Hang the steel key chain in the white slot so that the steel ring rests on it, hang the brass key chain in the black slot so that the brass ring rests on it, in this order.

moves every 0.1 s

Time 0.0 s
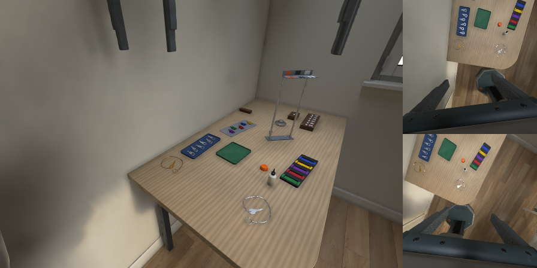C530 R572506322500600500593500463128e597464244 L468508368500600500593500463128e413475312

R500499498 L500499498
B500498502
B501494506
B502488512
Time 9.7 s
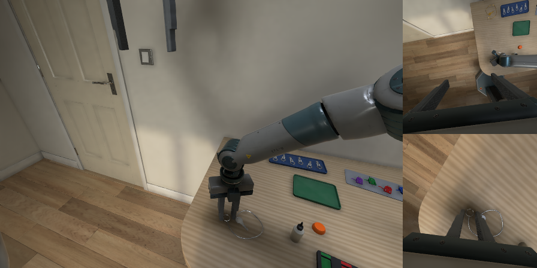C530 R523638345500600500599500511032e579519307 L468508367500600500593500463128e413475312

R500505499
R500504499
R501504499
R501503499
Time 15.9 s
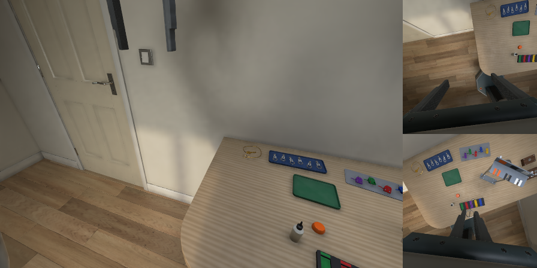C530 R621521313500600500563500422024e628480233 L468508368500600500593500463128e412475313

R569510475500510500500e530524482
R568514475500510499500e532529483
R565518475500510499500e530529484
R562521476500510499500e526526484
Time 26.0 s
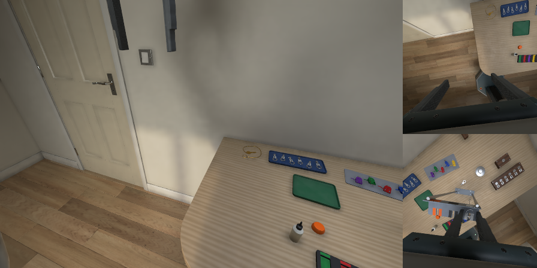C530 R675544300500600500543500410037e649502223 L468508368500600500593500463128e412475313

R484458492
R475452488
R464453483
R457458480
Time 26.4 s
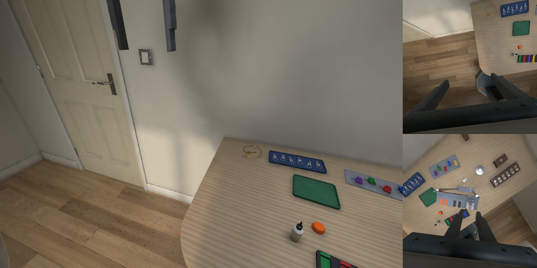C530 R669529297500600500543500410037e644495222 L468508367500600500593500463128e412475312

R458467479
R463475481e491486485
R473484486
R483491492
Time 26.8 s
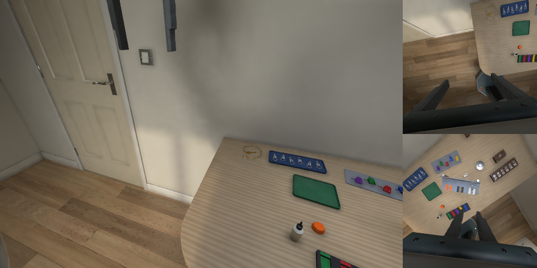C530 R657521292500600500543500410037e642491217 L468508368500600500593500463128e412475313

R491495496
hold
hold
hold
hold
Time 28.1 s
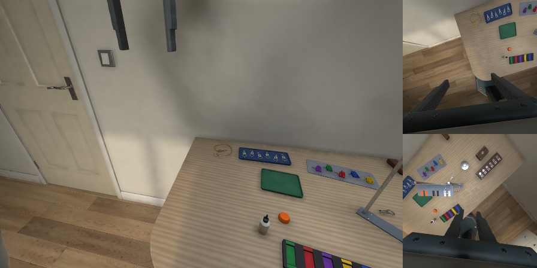C530 R655519291500600500543500410037e643490213 L468508368500600500593500463128e416475315

B519481434
B520479429
B521478424
B521477422
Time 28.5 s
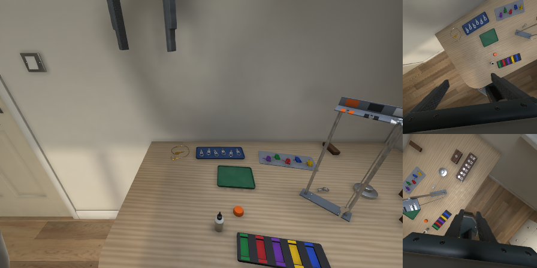C530 R655520291500600500543500410037e641490216 L468508368500600500593500463128e413475312

B522477420
B522476419
B522476420
B522477422
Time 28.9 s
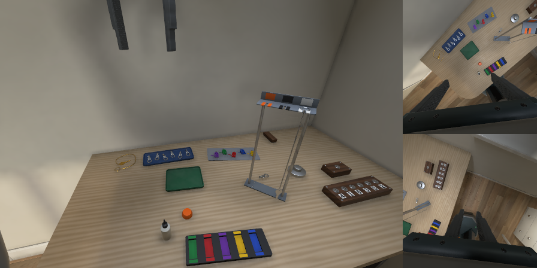C530 R655520291500600500543500410037e641490215 L468508367500600500593500463128e412475312

B521478424
B520479428
B518480433
B517482438
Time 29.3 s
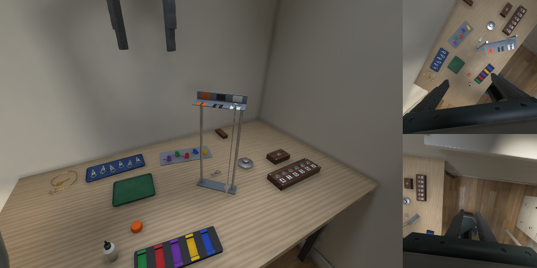C530 R655520291500600500543500410037e641490215 L468508367500600500593500463128e412475312

B515484445
B514487453
B511489461
B509492470
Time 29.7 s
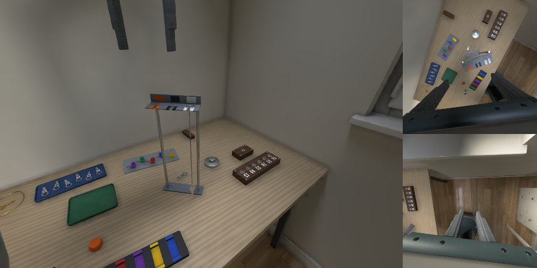C530 R655520291499600500543500410037e641490216 L468508367500600500593500463128e412475312

B506494479
B503497488
hold
hold
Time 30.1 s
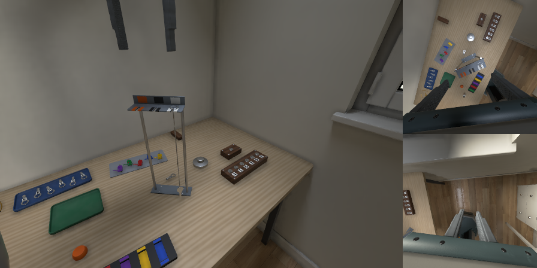C530 R655520291499600500543500410037e641490216 L467508367500600500593500463128e412475313

hold
hold
hold
hold
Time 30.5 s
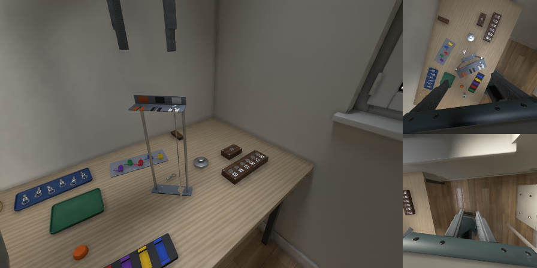C530 R655520291500600500543500410037e641490216 L468508368500600500593500463128e412475313

hold
hold
L496501499500499500460
L492504498500497500460
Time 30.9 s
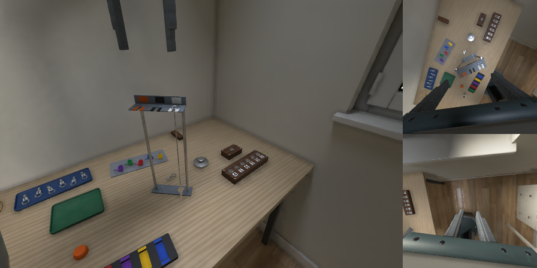C530 R655520291500600500543500410037e641490216 L468508368500600500593500463116e412475313

L482510495500493500460
L471516493500488500460
L457524490500483500460
L448529488500479500485
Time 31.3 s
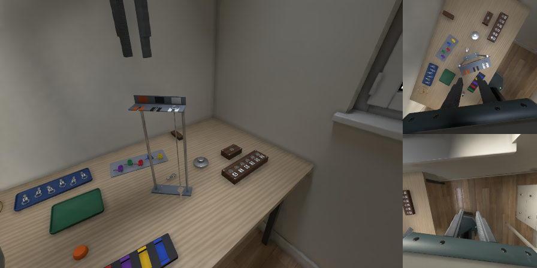C530 R655520291500600500543500410037e641490216 L460512366500600500596500474043e404477310

L442534487500477500500
L440535487500475499500
L439536486500475500500
L439536486500475500500
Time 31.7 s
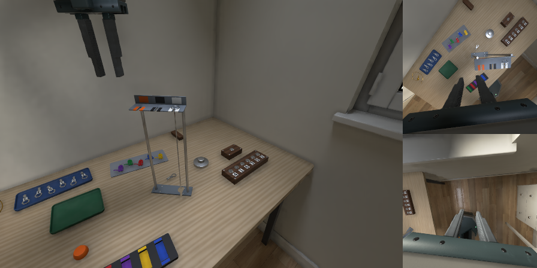C530 R655520291500600500543500410037e641490216 L442523362500600500600500500037e386484304

L439536486500475500500e453528475
L439536486500475500500e458523469
L439536485500475500500e462521467
L439536485500475501500e466520465
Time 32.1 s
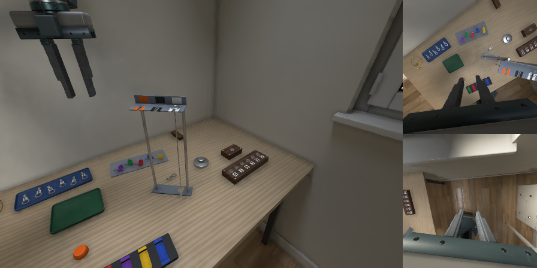C530 R655519291500600500543500410037e642490216 L425534359501600501597499524037e372493294

L439536485499475501500e468522466
L439536486499474501500e472519465
L439536486500474500500e475518464
L439536486500475501500e475522466
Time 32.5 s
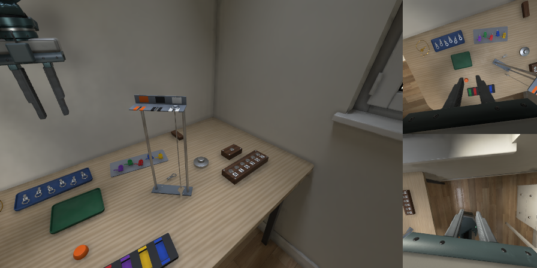C530 R655519291500600500543500410037e642490216 L403547354501600500584499553037e361500282

L439536485500475501500e475526469
L438535485500475501500e477527471
L438535486500475501500
L438536486500475501500
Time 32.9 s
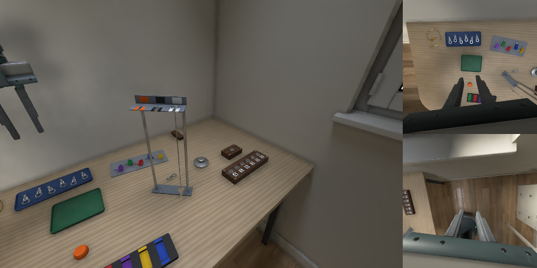C530 R655519291500600500543500410037e642490216 L384559350501600501567499575037e353509272

L439535486500474501500
L438535485499474501500
L438535485499474501500
L437535485500474501500
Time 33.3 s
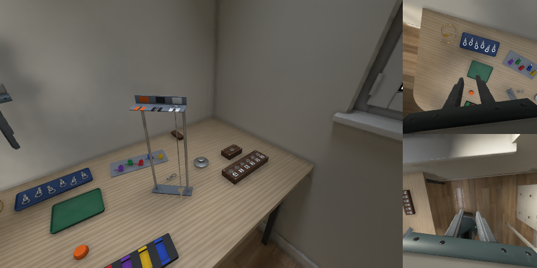C530 R655519291500600500543500410037e642490216 L367569347501600500546499589037e350514263

L438535485500475501500
L438535485500475502500
L438535485500475502500
L439535486500474501500
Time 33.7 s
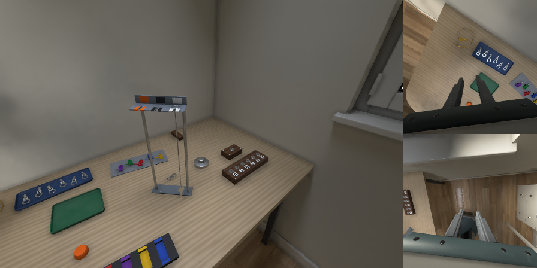C530 R655519291500600500543500410037e642490217 L345582342501600500517500599037e348516257

L439535486500474501500
L439537486500474501500
L441540486500475502500
L445544487500475502500
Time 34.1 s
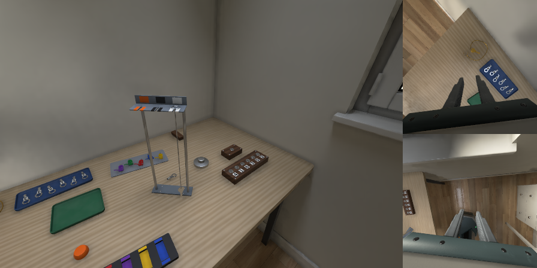C530 R655519291500600500543500410037e642490217 L326595338501600500488500599037e347520256

L451549488500475501500
L458554490500475501500
L467559492500475501500
L475562493500476501500
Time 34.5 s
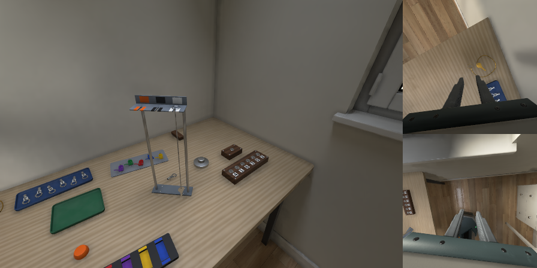C530 R655519291500600500543500410037e642490217 L312612335501600500462501592037e345526259

L484559495500479501500
L491552497500485501500
L495538498500491501500
L498524498
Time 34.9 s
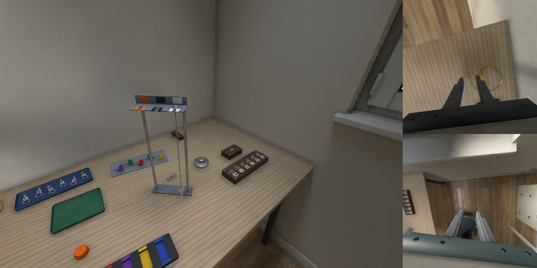C530 R655519291500600500543500410037e642490217 L308629334501600499445501583037e344532263

L499511499501498501500
L500504499
hold
hold
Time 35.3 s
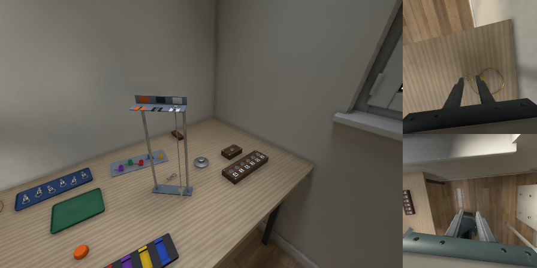C530 R655519291500600500543500410037e642490217 L307632334500600500443500582037e343533264

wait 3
L501498498
hold
hold
L501498499
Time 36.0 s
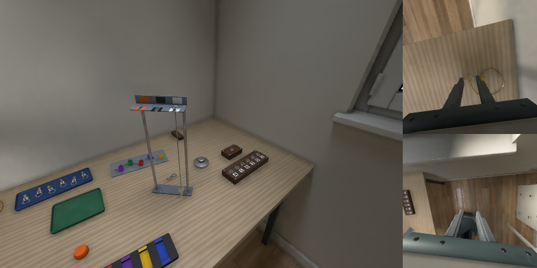C530 R655519291500600500543500410037e642490217 L307632334500600500443500582037e343533263

hold
hold
L501499499500500500496
L501502499
L501504499
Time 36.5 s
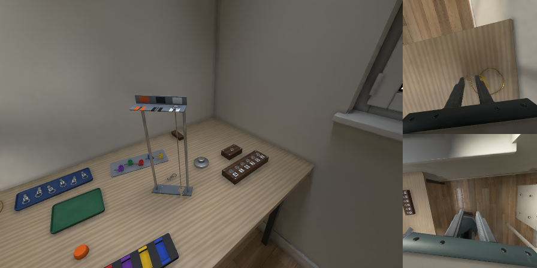C530 R655519291500600500543500410037e642490217 L308633334500600500443500582033e343533263

L501505499
L501506499
L501506499
L501506499
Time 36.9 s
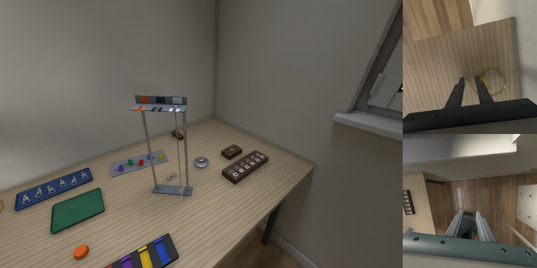C530 R655519291500600500543500410037e642490217 L308635334500600500443500582033e343534264

L501505499
L501505499
L501505498
L501506498
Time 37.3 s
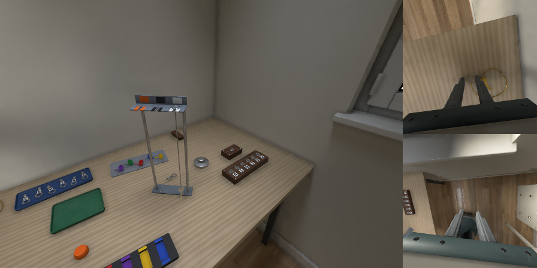C530 R655519291500600500543500410037e642490217 L308637334500600500443500582033e343534265

L501506499
L500505499
L500504499
L500503499
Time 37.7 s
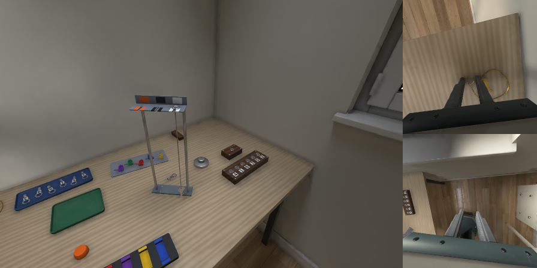C530 R655519291500600500543500410037e642490217 L308639334500600500443500582033e343535265

L501503499
L501503499
L501503499
L500499499
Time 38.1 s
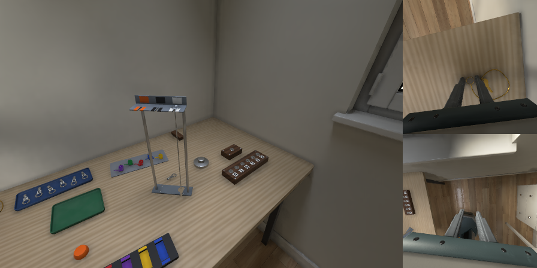C530 R655520291500600500543500410037e642490217 L308640334500600500443500582032e343535265

hold
hold
hold
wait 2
L501499499500500500484
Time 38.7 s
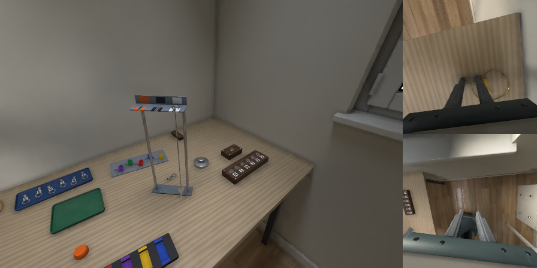C530 R655519291500600500543500410037e642490217 L308640334500600500443500582033e343535265

hold
hold
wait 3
L500496499500500500490
L500493499
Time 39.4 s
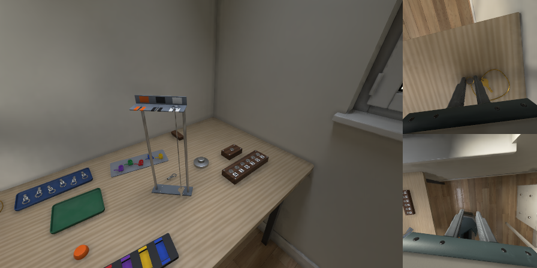C530 R655519291500600500543500410037e642490217 L308640334500600500443500582024e343535265

L500485499500502500500
L500478499500504500500
L501470499500506500500
L501465499500507500500
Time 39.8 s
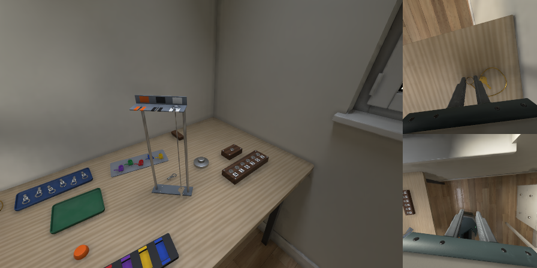C530 R655519291500600500543500410037e642490217 L308635334500600500445500584024e343533264

L501459499500509500500
L500454499500510500500
L500445499500512500500
L501438499500514500500
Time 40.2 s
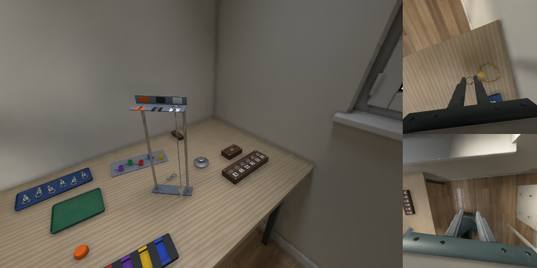C530 R655519291500600500543500410037e642490217 L308620334500600500455500589024e344529261

L501431499500516500500
L501428499500518500500
L500426499500519500500
L501425499500519500500
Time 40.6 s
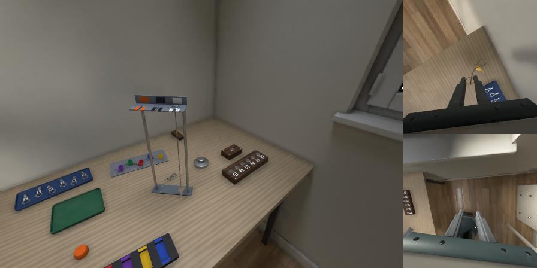C530 R655519291500600500543500410037e642490217 L308598334499600500473500596024e346522258

L501425499500519499500
L501424499500519499500
L503425499500519500500
L507426499500519500500
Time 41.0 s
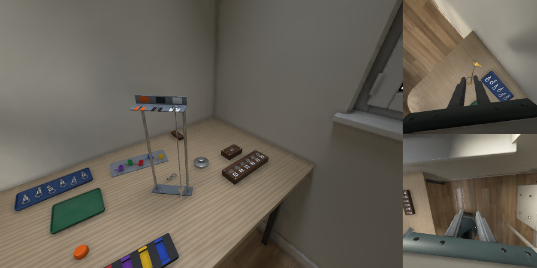C530 R655519291500600500543500410037e642490217 L308575334500600500493500600024e349516259

L513429500500519500500
L519432500500520500500e515470511
L526438502500520500500e521462508
L532444503500519500500e522462505
